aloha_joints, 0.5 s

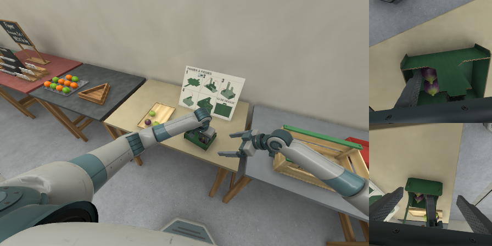R joints 40 47 -60 112 65 -51 -13, 571 -117 917, 28 61 -75, -91 41 -1, 128. L joints 45 13 -61 86 38 -89 33, 630 11 834, 19 -8 -98, 40 91 0, 43. Torso joints 833. Base. Head 13 49. Camera 131 16 1555, 64 14 -76, 22 -98 0
[0.780, 0.220, -1.060, 1.505, 0.656, -1.561, 0.584, 0.33, 0.693, 0.823, -1.053, 1.957, 1.130, -0.889, -0.234, 1.00, 0.833, 0.000, 0.000, 0.000, 0.219, 0.854]

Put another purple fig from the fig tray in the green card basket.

[0.778, 0.219, -1.062, 1.499, 0.653, -1.555, 0.582, 0.45, 0.693, 0.823, -1.053, 1.957, 1.130, -0.889, -0.234, 1.00, 0.832, 0.000, 0.000, 0.000, 0.219, 0.854]
